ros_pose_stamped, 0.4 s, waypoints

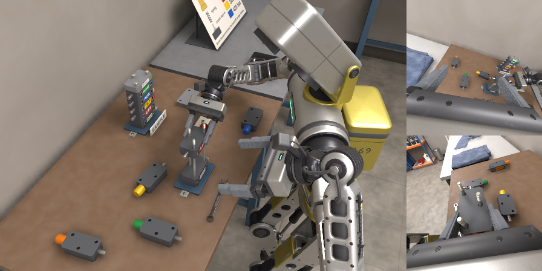R 372 -34 1020, 28 79 -54, 94 -33 0, 56. L 262 289 1263, 84 -32 -43, -31 -95 9, 110. Base. Camera 287 821 1856, 5 -72 -69, -100 -8 0
right_pose: {position: {x: 0.3723, y: -0.0340, z: 1.0196}, orientation: {x: -0.717, y: -0.507, z: -0.391, w: 0.277}}
right_gripper: {position: 0.0559}
left_pose: {position: {x: 0.2618, y: 0.2891, z: 1.2635}, orientation: {x: 0.839, y: -0.108, z: 0.519, w: 0.123}}
left_gripper: {position: 0.1100}
base: {forward: 0.0000, left: 0.0000, turn_left: 0.000}

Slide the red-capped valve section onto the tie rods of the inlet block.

right_pose: {position: {x: 0.3713, y: -0.0337, z: 0.9550}, orientation: {x: -0.715, y: -0.507, z: -0.393, w: 0.279}}
right_gripper: {position: 0.0420}
left_pose: {position: {x: 0.2613, y: 0.2891, z: 1.2636}, orientation: {x: 0.839, y: -0.108, z: 0.519, w: 0.123}}
base: {forward: -0.0001, left: 0.0000, turn_left: 0.000}
